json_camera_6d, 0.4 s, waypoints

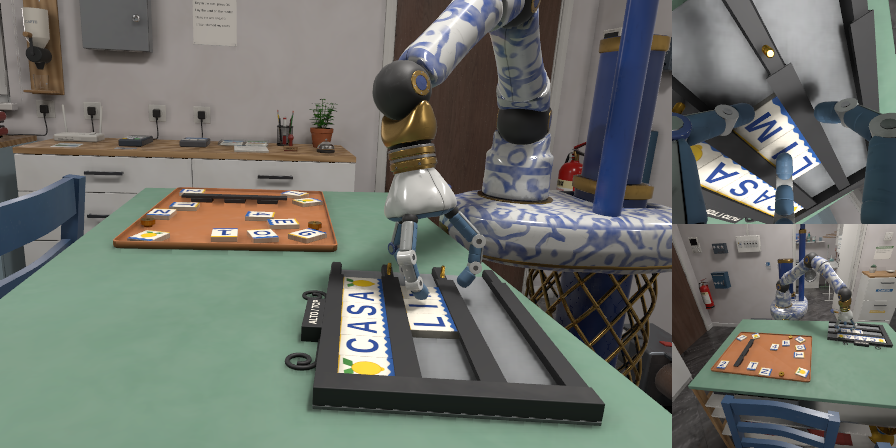R 124 78 669, 16 99 4, 47 -4 -88, 62, tips 0 -38 140, 34 20 141, -34 20 141. Base. Camera 259, 4 -97 -24
{"arm": {"position": [0.124, 0.078, 0.669], "rotation": [0.868, -0.161, 0.469, 0.469, -0.043, -0.882], "gripper": 0.062, "thumb": [0.000, -0.038, 0.140], "index": [0.034, 0.020, 0.141], "middle": [-0.034, 0.020, 0.141]}, "base": [0.000, 0.000, 0.000]}

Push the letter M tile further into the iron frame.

{"arm": {"position": [0.124, 0.067, 0.667], "rotation": [0.871, -0.157, 0.466, 0.465, -0.047, -0.884], "gripper": 0.057, "thumb": [0.000, -0.035, 0.139], "index": [0.030, 0.017, 0.139], "middle": [-0.030, 0.017, 0.139]}, "base": [0.000, 0.000, 0.000]}
